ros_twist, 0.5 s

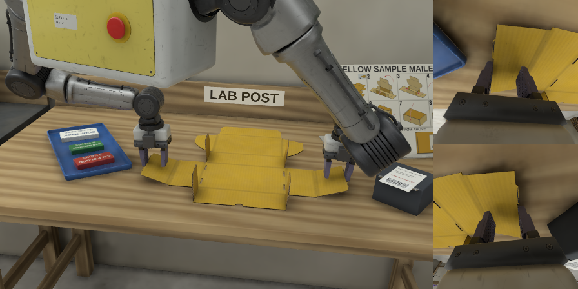R 476 -328 38, -2 5 -100, 34 -94 -5, 46. L 300 152 36, 1 -5 -100, 34 -94 5, 46. Base. Camera -663 -528 608, 82 41 -41, 46 -89 2

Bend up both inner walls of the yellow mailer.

right_twist: {linear: {x: -0.026, y: 0.073, z: 0.082}, angular: {x: 0.31, y: 0.12, z: 0.00}}
right_gripper: {position: 0.042}
left_twist: {linear: {x: 0.026, y: -0.070, z: 0.082}, angular: {x: -0.30, y: -0.11, z: -0.01}}
left_gripper: {position: 0.041}
cmd_vel: {linear: {x: 0.000, y: 0.000}, angular: {z: 0.000}}
